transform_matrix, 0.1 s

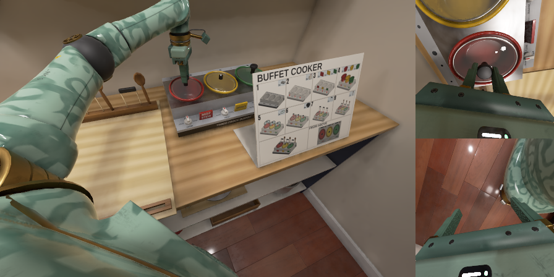R 83 -324 407, -26 0 -97, -1 100 0, 110. L 609 404 1008, 0 -1 -100, -92 -40 0, 31. Base. Head 30 50. Camera 157 38 1308, 56 32 -77, 50 -87 0
right matrix: -0.966 -0.009 -0.258 0.083 -0.009 1.000 0.000 -0.324 0.258 0.002 -0.966 0.407; gripper: 0.110
left matrix: 0.399 -0.917 0.001 0.609 -0.917 -0.399 -0.008 0.404 0.008 0.002 -1.000 1.008; gripper: 0.031
base: 0.000 0.000 0.000
head: 0.525 0.873

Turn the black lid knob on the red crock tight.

right matrix: -0.966 -0.009 -0.258 0.083 -0.009 1.000 -0.001 -0.323 0.258 0.002 -0.966 0.407
left matrix: -0.081 -0.997 0.002 0.609 -0.997 0.081 0.004 0.405 -0.005 -0.002 -1.000 1.002; gripper: 0.022
